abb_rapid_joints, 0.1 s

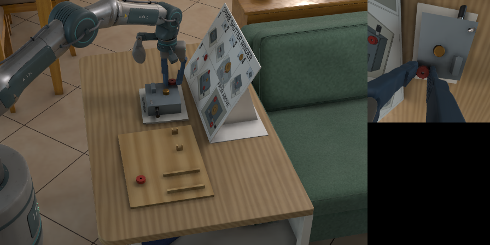R joints -39 64 50 0 67 -42, 605 467 65, -1 -1 -100, -99 15 1, 26. Torso joints 244. Base. Camera 442 -1268 1239, 10 78 -61, 99 -13 -2
MoveAbsJ [-39.2,64.2,49.6,-0.2,67.0,-42.3], vmax, fine, tool0;
g_MoveTo 25.6;
Set_torso [243.8];
Set_base [0.0,0.0,0.0];

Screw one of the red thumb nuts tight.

MoveAbsJ [-39.6,65.4,47.2,-0.7,67.8,-12.8], vmax, fine, tool0;
g_MoveTo 0.0;
